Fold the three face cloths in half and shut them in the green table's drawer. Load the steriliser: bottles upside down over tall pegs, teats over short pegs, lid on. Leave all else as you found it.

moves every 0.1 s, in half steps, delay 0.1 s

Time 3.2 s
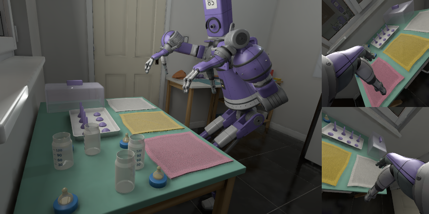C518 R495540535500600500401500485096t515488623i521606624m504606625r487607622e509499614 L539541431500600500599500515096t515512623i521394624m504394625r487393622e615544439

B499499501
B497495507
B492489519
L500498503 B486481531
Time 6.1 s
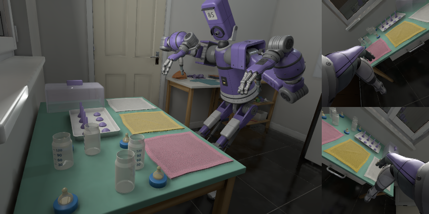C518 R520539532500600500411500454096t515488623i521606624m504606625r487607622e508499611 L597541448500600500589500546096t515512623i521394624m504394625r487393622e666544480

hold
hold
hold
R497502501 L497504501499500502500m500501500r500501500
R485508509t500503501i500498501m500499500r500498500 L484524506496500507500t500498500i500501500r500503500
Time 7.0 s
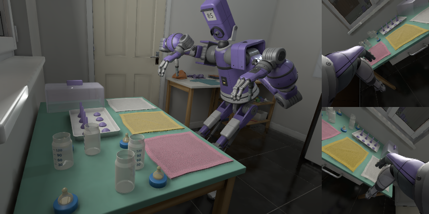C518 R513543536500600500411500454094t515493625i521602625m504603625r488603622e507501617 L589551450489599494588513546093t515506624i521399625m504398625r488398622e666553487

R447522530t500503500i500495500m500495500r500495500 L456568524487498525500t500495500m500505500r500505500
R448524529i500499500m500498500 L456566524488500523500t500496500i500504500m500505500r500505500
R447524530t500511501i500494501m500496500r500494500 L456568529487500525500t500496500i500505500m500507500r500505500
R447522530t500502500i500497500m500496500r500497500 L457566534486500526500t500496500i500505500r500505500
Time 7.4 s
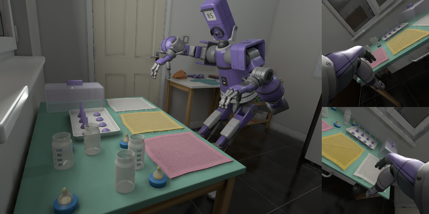C518 R502548543500600500411500454086t515497625i521597626m504599625r488597622e506505627 L579566455471594485583533544080t515501625i521406625m504404625r488405622e665568503

R447522530t500502500i500499500m500498500r500496500 L458562540486500526500t500494500i500505500m500507500r500505500
R447524530t500510500i500494500m500496500r500497500 L459558545486500526500t500496500i500505500m500505500r500505500
R446524529t500500499i500498499m500496500r500496500 L458558551486500529500t500494500i500505500m500507500r500507500
R447524530500498500500t500500499m500495500r500496500 L458556554485500531500t500496500i500505500e513504587
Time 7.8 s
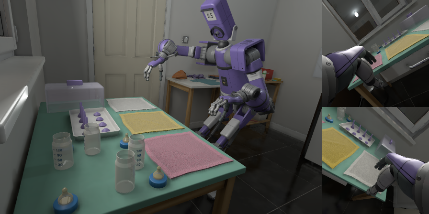C518 R490553550500600500411500454072t515506626i521591626m504595625r488593622e507508636 L569579464453584475575554540067t515495625i521413625m504412625r488411621e663578525

R448522529t500498499i500498499m500495500r500495500 L460554555483500530500t500494500i500505500m500507500r500507500e533486552
R447522530t500503500i500495500m500495500r500496500 L460556560483500530500t500491500i500505500r500505500e532486532
R447524530t500504500i500494500m500495500r500495500 L458550559485500531500t500489500i500505500m500505500r500505500e517492514
R447524530t500504500i500495500m500495500r500496500 L456548557486500529500t500496500i500505500m500505500r500505500
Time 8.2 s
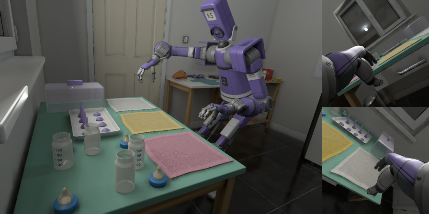C518 R478558556500600500412500453068t515506625i521588625m504588625r488587622e508511643 L559590477436568465560573532052t515487625i521419625m504419625r488419622e667578539

R448522529t500503500i500495500m500495500r500495500 L457548553487500525500t500497500i500505500m500505500r500505500
R448522529t500504500i500496500m500495500 L456544550489500521500t500497500i500505500m500505500r500505500
R448522529t500504500i500495500m500495500r500496500 L457540549492500516500i500505500m500505500r500505500
R456518524t500504500i500497500 L458534544494500513500t500496500i500505500m500504500
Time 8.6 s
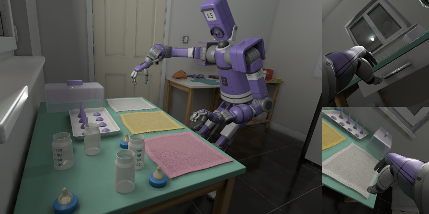C518 R467563563500600500412500453057t515510625i521582625m504582625r488582622e509513647 L549600488425552459546585525041t515481625i521425625m504425625r488425622e665579538

R469514518t500504500 L462530537495502508500t500494499m500502500
R482508510t500505500i500497500m500498500 L476518523t501487497i500507499m500504499
Rt500501500i500500501m500499500 L493506507t500498500i500501500m500501500
Ri500501500 L500500500502500501500t499503501i500499500
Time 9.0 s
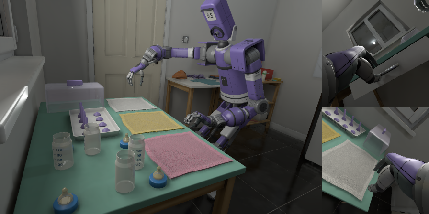C518 R461566566500600500412500453049t515515625i521578625m504579625r488580622e509514648 L542605495422547458542588522026t516472623i521432625m504430625r488428622e658582539

Rt500499500i500501500m500501500
L500500500500500500500m500499500
L497500501t500501500r500501500
L488504500
L478508498i500501500m500501500
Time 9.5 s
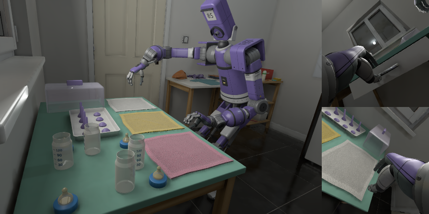C518 R461566566500600500412500453050t515514625i521579625m504580625r488580622e509514648 L542605495422547458541588522033t515477625i521429625m504429625r488428622e658582539

L472512496
L468516494
L468518491
L469516490
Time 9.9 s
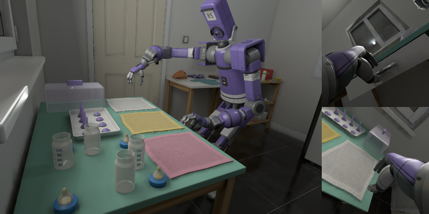C518 R461566566500600500412500453050t515514625i521579625m504580625r488580622e509514648 L536607494422547458541588522032t515477625i521430625m504430625r488429621e652584537

L474514488
L482510491
L490506496
hold
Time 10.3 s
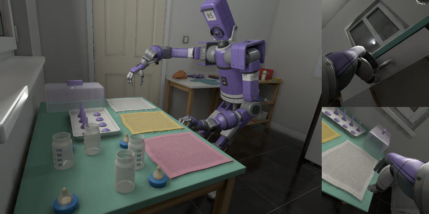C518 R461566566500600500412500453050t515514625i521579625m504580625r488580622e509514648 L531610492422547458541588522032t515477625i521430625m504430625r488429621e646586535

hold
Lt500497500i500502500m500502500r500503500
Lt500494500i500504500m500505500r500505500
Li500504500
Lt500495500i500504500m500505500r500505500
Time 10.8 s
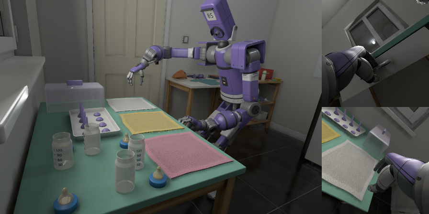C518 R461566566500600500412500453050t515514625i521579625m504580625r488580622e509514648 L530611492422547458541588522028t515475625i521432625m504432625r488431621e645586535

Lt500495500i500504500m500505500r500505500
Li500504500m500505500r500505500
Lt500495500i500505500m500505500r500505500
Lt500495500i500505500m500505500r500505500
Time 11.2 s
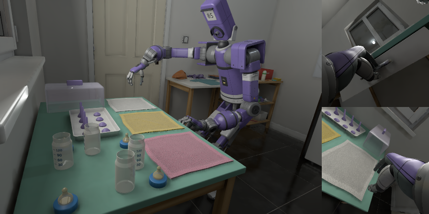C518 R461566566500600500412500453050t515514625i521579625m504580625r488580622e509514648 L530611492422547458541588522016t515468625i521437625m504438625r488438622e645586535

Lt500495500i500505500m500505500r500505500
Lt500495500i500505500m500505500r500505500
Lt500495500i500505500m500505500r500505500
Lt500499500i500505500m500505500r500500499
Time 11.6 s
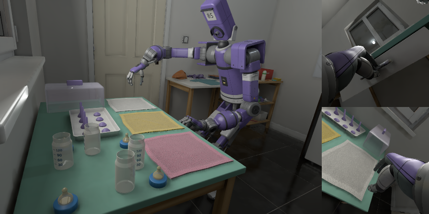C518 R461566566500600500412500453050t515514625i521579625m504580625r488580622e509514648 L530611492422547458541588522004t515463625i521443625m504444625r488443622e645586535

Li500506500m500501500r500499499
Lt501486495i500506497m500503498r500503499
Lt502475490i499512494m500505497r500503499
Lt504467484i498517490m500508495r501504498
